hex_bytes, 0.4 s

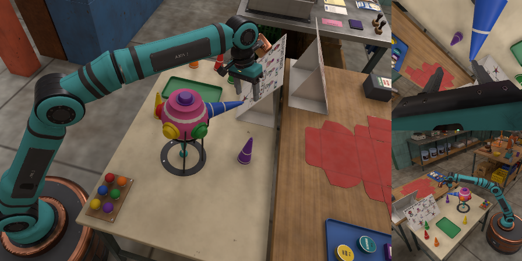R 216 600 672, 27 95 -13, -64 28 71, 67. Base. Camera 928, 4 77 64, 100 -6 0

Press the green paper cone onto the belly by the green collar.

4ECB6F9A46E75F576F62F800800800
